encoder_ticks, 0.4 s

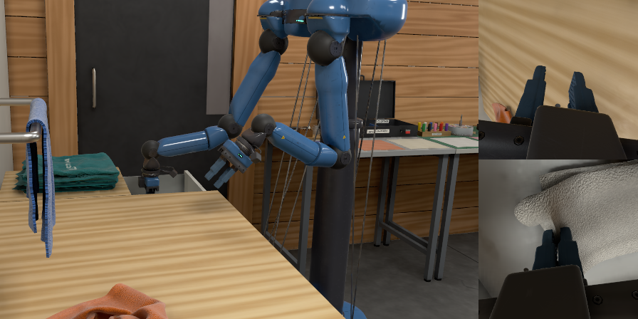R joints 1 21 60 -7 -81 -1, 549 -247 705, 0 -11 -99, 2 -99 11, 7. L joints 11 -19 137 8 -76 -100, 441 257 938, 68 0 -73, -73 0 -68, 29. Torso joints 677. Base. Camera 894 1788 1384, -32 -92 -23, -95 32 4
2057,2281,2734,1973,1129,2036,7,2175,1829,3607,2137,1187,908,29,677,0,0,2048

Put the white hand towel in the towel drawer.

2042,2305,2633,1972,1206,2060,5,2175,1829,3608,2138,1187,908,29,677,0,0,2048
